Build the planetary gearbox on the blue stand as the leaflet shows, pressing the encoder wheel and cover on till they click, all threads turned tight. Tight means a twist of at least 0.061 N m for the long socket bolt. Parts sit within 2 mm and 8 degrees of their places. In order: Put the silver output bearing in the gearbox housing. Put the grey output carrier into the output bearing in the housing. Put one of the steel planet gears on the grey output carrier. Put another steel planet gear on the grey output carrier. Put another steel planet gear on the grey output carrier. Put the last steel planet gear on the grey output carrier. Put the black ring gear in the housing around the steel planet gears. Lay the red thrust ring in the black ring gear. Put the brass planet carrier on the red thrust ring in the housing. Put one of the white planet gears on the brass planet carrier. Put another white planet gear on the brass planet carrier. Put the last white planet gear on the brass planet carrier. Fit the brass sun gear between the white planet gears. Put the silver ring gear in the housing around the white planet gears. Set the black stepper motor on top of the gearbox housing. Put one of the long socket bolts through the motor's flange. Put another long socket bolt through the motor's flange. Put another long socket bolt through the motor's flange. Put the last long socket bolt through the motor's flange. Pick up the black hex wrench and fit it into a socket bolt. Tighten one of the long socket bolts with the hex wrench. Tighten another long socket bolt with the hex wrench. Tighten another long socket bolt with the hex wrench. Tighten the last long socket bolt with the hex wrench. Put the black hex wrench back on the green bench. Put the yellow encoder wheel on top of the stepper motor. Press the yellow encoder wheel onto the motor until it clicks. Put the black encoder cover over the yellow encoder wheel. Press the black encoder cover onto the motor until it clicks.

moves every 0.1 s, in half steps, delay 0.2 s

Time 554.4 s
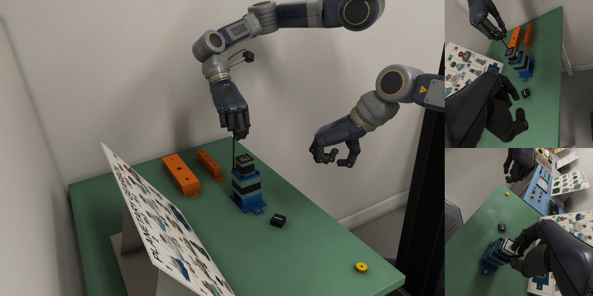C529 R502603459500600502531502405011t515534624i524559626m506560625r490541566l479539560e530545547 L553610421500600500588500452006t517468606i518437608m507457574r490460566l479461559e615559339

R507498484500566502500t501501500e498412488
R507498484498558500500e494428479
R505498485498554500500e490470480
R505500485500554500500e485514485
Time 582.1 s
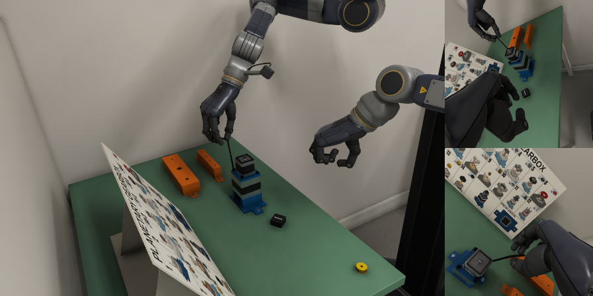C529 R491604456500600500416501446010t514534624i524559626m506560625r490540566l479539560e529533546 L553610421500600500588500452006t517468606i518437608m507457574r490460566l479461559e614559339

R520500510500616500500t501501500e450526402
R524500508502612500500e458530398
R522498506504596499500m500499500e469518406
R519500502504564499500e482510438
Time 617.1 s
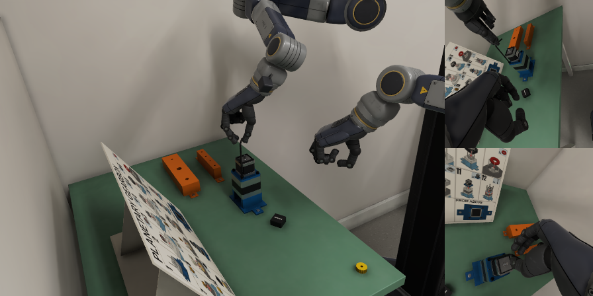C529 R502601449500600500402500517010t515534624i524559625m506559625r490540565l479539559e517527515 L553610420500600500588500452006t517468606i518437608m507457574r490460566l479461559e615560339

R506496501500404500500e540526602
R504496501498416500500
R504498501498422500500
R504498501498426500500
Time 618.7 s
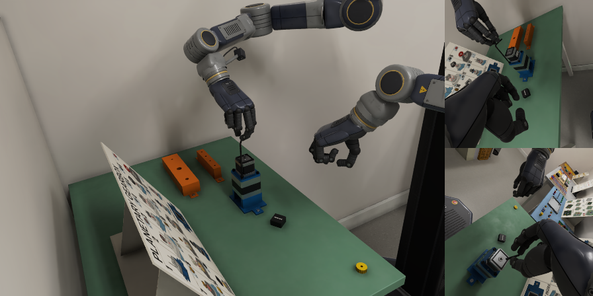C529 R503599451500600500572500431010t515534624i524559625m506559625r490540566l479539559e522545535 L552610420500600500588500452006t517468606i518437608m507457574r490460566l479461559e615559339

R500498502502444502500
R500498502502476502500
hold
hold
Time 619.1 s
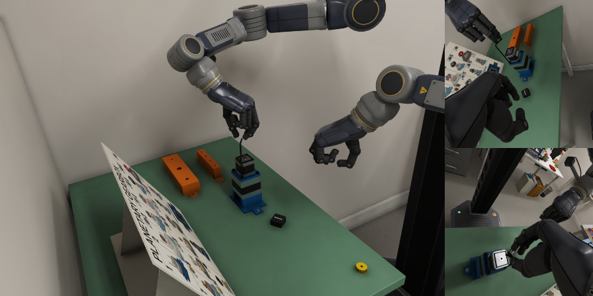C529 R503599451500600499598500478009t515534624i524559625m506559625r490540566l479539559e516544518 L553610420500600500588500452006t517468606i518437608m507457574r490460566l479461559e615560339

hold
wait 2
R502500500
hold
hold
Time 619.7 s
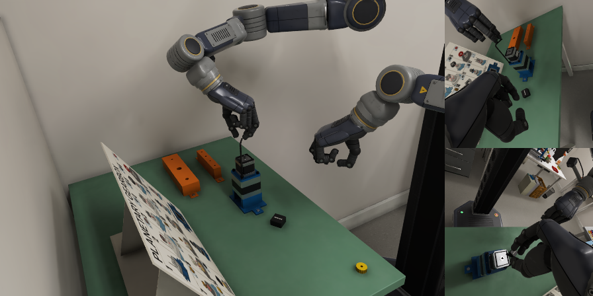C529 R503599451500600500598500479009t515534624i524559625m506559625r490540566l479539559e516544517 L553610420500600500588500452006t517468606i518437608m507457574r490460566l479461559e615560339

hold
R502504502500504500500
R502510502500508500500
R503516504
R502516502500506500500
R504510499500528500500e507506523
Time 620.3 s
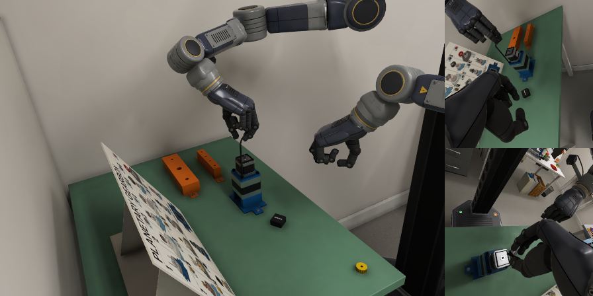C529 R503600451500600500597500476009t515534624i524559625m506559625r490540566l479539559e516545517 L553610420500600500588500452006t517468606i518437608m507457574r490460566l479461559e615560339

R506504499500556500500e514502552
R512500498498584500500
R517498495498604502500e537506595
R520496490498610500500e542492592
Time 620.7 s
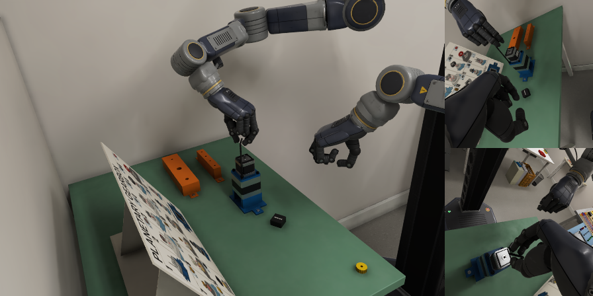C529 R503603451500600501590500456009t515534624i524559625m506559625r490540566l479539559e518546523 L552610420500600500588500452006t517468606i518437608m507457574r490460566l479461559e615560339

R524498485498606500500e539478574
R519498482498592500500e528458551
R513496481498576500500e512436520
R509498482500566500500e502420500
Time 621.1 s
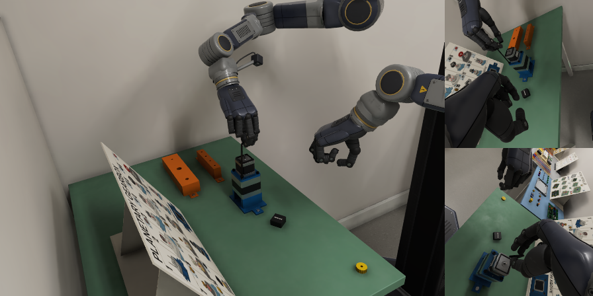C529 R507603449500600501532501405010t515534624i524559625m506560625r490540566l479539559e526544542 L553610421500600500588500452006t517468606i518437608m507457574r490460566l479461559e615560339

R509500484500562500500e496418480
R507500486498558500500e496442478
R506498487498556500500e491474477
R503498485500554500500e485496476
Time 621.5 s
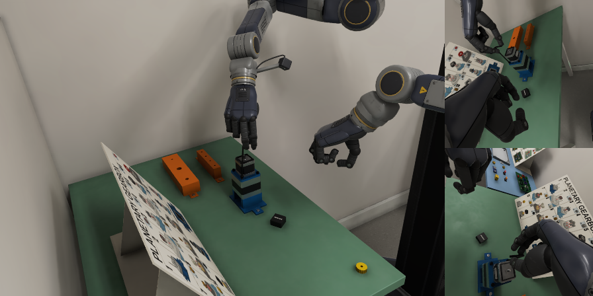C529 R508603445500600501480501402010t515534624i524559625m506560625r490540566l479539559e527528543 L552610420500600500588500452006t517468606i518437608m507457574r490460566l479461559e615560339

R501498485500558500500t501501500e480510471
R497498482500568502500e472526461
R494498479498578502500e466532439
R489498478498588502500e461530416
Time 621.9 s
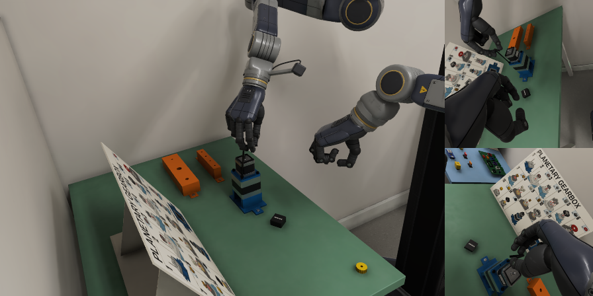C529 R509603442501600501442501418010t515534624i524559625m506560625r490540566l479539559e525526538 L553610420500600500588500452006t517468606i518437608m507457574r490460566l479461559e615559339

R484498479500600500500e462528389
R478498482500610500500e468526378
R477500486502614500500e479528374
R478500492502606500500e489528394
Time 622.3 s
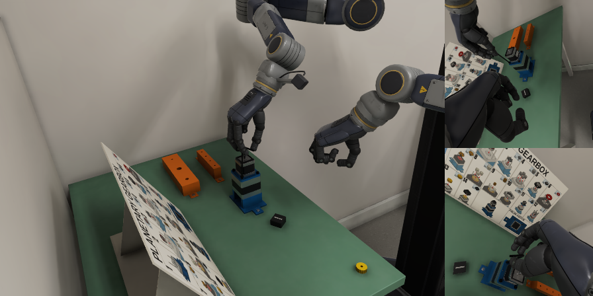C529 R506603438500600499405500470010t515534625i524559625m506560625r490540566l479539559e517532521 L552610420500600500588500452006t517468606i518437608m507457574r490460566l479461559e615560339

R481500498502588500500e498526419
R488498502502548500500
R498494502502488500500
R503488504500438500500
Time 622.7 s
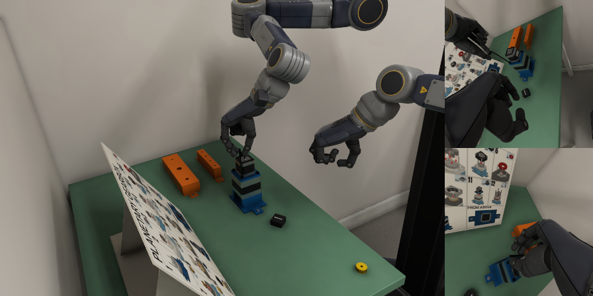C529 R501603435500600499410500544010t515534625i524559625m506560625r490540566l479539559e514538500 L553610420500600500588500452006t517468606i518437608m507457574r490460566l479461559e615559339

R505484503500404500500
R507482503500388500500
R507486503500382500500e524480620
R505492503498390500500e530484602
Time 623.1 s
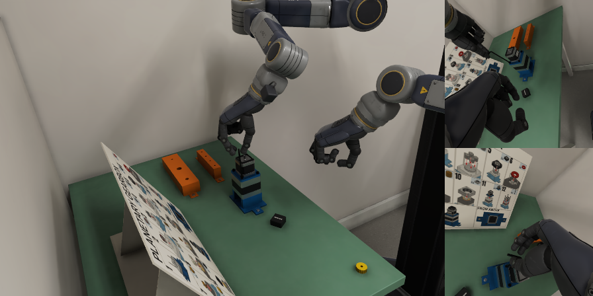C529 R500601435500600500401500510009t515535624i524559625m506559625r490540566l479539559e515535509 L553610420500600500588500452006t517468606i518437608m507457574r490460566l479461559e615560339

R505496503498406500500t499500500e528492580
R504498501498418500500
R504498501498424500500
R503498504498430498500
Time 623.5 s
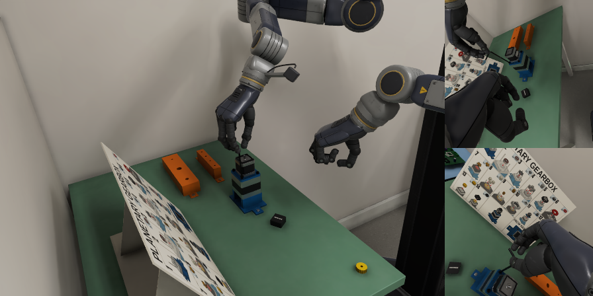C529 R501600436500600501423501436009t515535624i524559625m506559625r490540566l479539559e520532530 L553610421500600500588500452006t517468606i518437608m507457574r490460566l479461559e615560339

R500496502498432498500
R500498502498432500500e501538506 Le498500500
R503500504500428500500
R503498504500422500500e489552478
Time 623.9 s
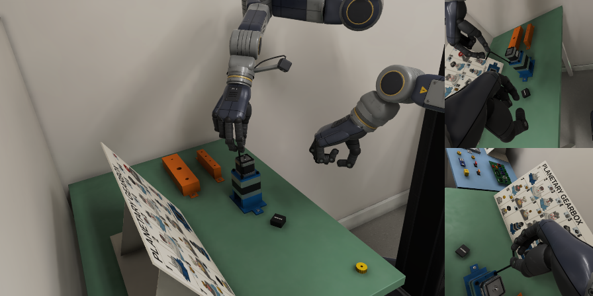C529 R502599436500600500467500406009t515535624i524559625m506559625r490540566l479539559e523535537 L553610420500600500588500452006t517468606i518437608m507457574r490460566l479461559e615559339

R503498504500418500500
R501500504500406500500e478536439
R501500504500390500500
R500500502500382502500e467502386
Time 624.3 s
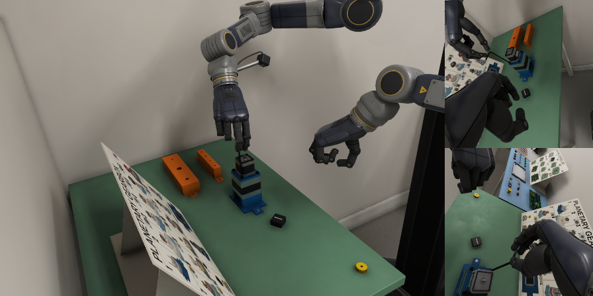C529 R502599437500600500523500403009t515535624i524559625m506559625r490540566l479539559e521545533 L552610420500600500588500452006t517468606i518437608m507457574r490460566l479461559e615560339

R500500500500384502500
R498498500502400500500e486482389
R500498502502422500500
R500498502502454502500
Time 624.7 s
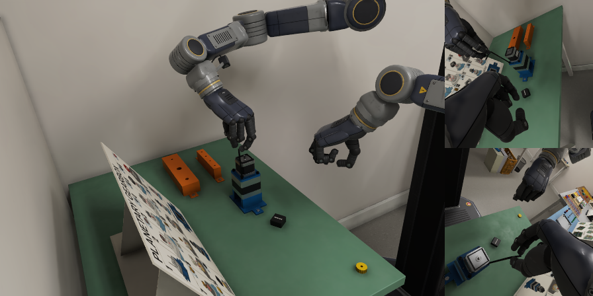C529 R501600437500600499588500452009t515535624i524559625m506559625r490540566l479539559e516547512 L552610420500600500588500452006t517468606i518437608m507457574r490460566l479461559e615560339

R501498504
hold
R501498504500500502500
hold
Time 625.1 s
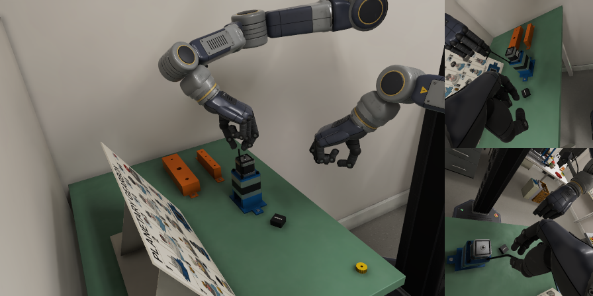C529 R501599437500600500599500488009t515535624i524559625m506559625r490540566l479539559e515545500 L553610420500600500588500452006t517468606i518437608m507457574r490460566l479461559e615559339

R502500500
R504506497500496500500
R504510497500490500500
R502514500
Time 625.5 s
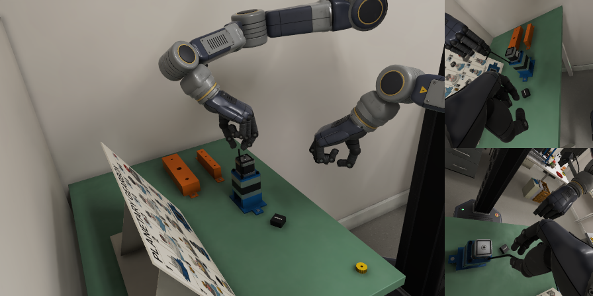C529 R501599438500600500599500488009t515535624i524559625m506559625r490540566l479539559e515545500 L553610420500600500588500452006t517468606i518437608m507457574r490460566l479461559e615560339

R502518502500500500500
R504512501500526500500
R504504501500556500500e503510558
R499500504498586502500
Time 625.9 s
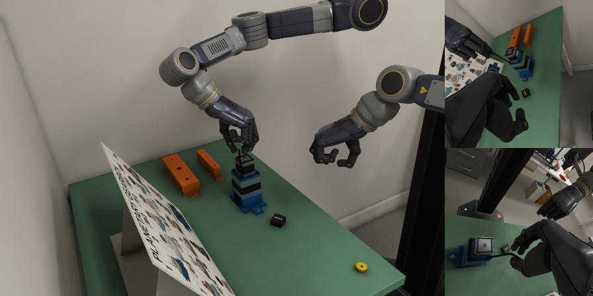C529 R501602437500600500600500492009t515535624i524559625m506559625r490540566l479539559e515546498 L553610420500600500588500452006t517468606i518437608m507457574r490460566l479461559e615560339

R493498505498608502500e513512608
R487498507498618500500e525508615
R483498509498618498500t501500500e528496602
R484498511498610498500e530482588
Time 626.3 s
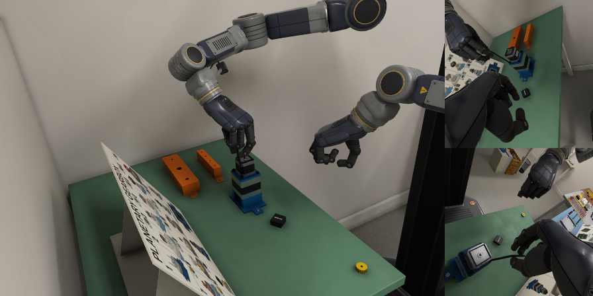C529 R500603437499600501578501438009t514535625i524559625m506559625r490540566l479539559e516549516 L553610420500600500588500452006t517468606i518437608m507457574r490460566l479461559e615560339

R486496513498602500500e526456570
R491496514498590500500e518434549
R496498513498576500500
R498500513498566500500
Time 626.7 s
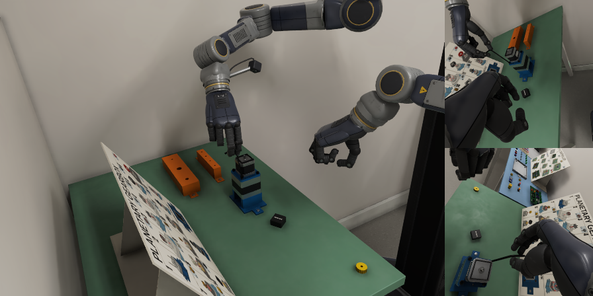C529 R496603440500600501507501400010t515534625i524559625m506559625r490540566l479539559e522544535 L553610421500600500588500452006t517468606i518437608m507457574r490460566l479461559e615560339

R500498512498562500500
R503500514500564500500e502476498
R505500513500566500500e498524502
R503498514500568500500t500500499e493536493
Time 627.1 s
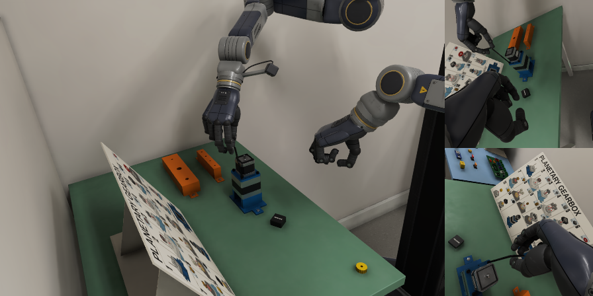C529 R495603443500600500456500410010t515534625i524559625m506559625r490540566l479539559e525529539 L553610420500600500588500452006t517468606i518437608m507457574r490460566l479461559e615559339

R503498514500572500500e486524478
R507498513500586500500e475516458
R511500514500598500500e468520433
R515500513502608502500t500501500e463522414
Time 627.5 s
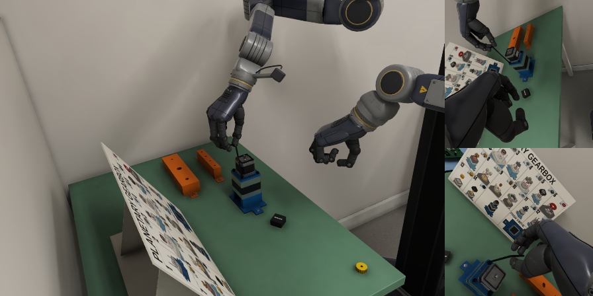C529 R496603446500600500418500442010t515534624i524559625m506559625r490540566l479539559e524534538 L553610421500600500588500452006t517468606i518437608m507457574r490460566l479461559e615559339

R521500512502614500500i500499500m500499500e465528395
R520498510502604500500t501505499i499497499m500497499r500500499l500501499e475526403
R520500506502582500500t501510497i499495498m500495497r500500497l501500497e484504418
R515496503502526500500t501507498m500496498l501501497e495474462
